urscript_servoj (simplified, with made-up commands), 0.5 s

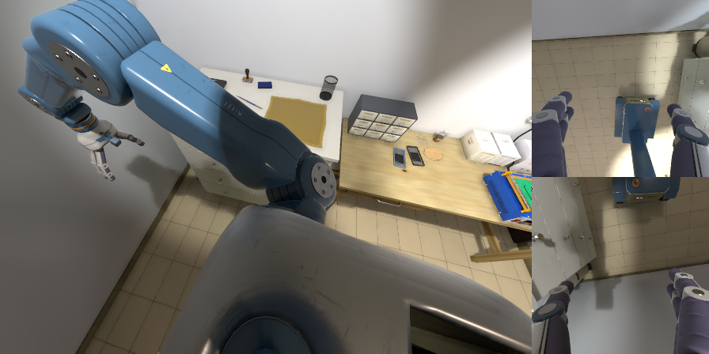R joints 127 0 67 0 -60 -90, 659 -225 257, 0 0 -100, 0 100 0, 126, tips 0 -75 146, 12 74 147, -12 74 147. L joints 134 0 62 0 -70 90, 659 225 344, 0 0 -100, 0 -100 0, 126, tips 0 75 145, 12 -74 147, -12 -74 147. Torso joints 684. Camera 102 -63 746, 17 -47 -86, -93 -36 2
right: servoj([2.2209, 0.0000, 1.1629, 0.0001, -1.0407, -1.5708])
right: rq_move(0)
right: set_thumb([0.000, -0.075, 0.146])
right: set_index([0.012, 0.074, 0.147])
right: set_middle([-0.012, 0.074, 0.147])
left: servoj([2.3304, 0.0003, 1.0829, -0.0002, -1.2299, 1.5704])
left: rq_move(0)
left: set_thumb([0.000, 0.075, 0.145])
left: set_index([0.012, -0.074, 0.147])
left: set_middle([-0.012, -0.074, 0.147])
set_torso([0.684])

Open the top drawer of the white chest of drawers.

right: servoj([2.2369, 0.0398, 1.2403, -0.0788, -0.9566, -1.3975])
right: rq_move(42)
right: set_thumb([0.000, -0.061, 0.145])
right: set_index([0.012, 0.060, 0.146])
right: set_middle([-0.012, 0.060, 0.146])
left: servoj([2.3261, -0.0010, 1.0738, 0.0003, -1.2364, 1.5712])
